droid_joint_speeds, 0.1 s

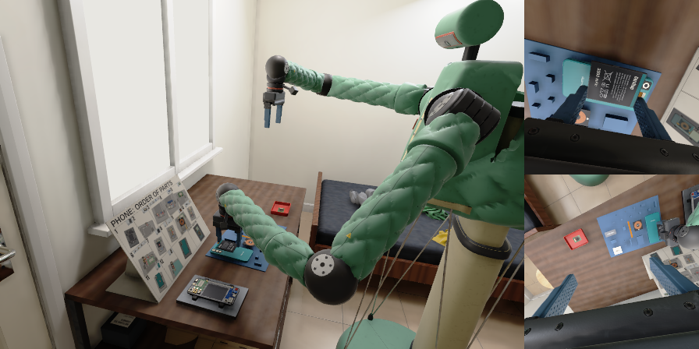R joints 93 22 -82 106 -85 98 -95, 681 82 504, 0 0 -100, 0 100 0, 110. L joints 31 46 -45 99 57 -88 -47, 730 330 69, 1 -9 -100, 99 11 0, 71. Torso joints 826. Camera 262 1160 720, 36 -86 -36, -91 -41 6

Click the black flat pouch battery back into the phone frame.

[0.00, 0.00, 0.00, 0.00, 0.00, 0.00, 0.00, 0.00, -0.20, 0.31, 0.15, 0.08, 0.16, 0.18, -0.11, 0.51, 0.000]
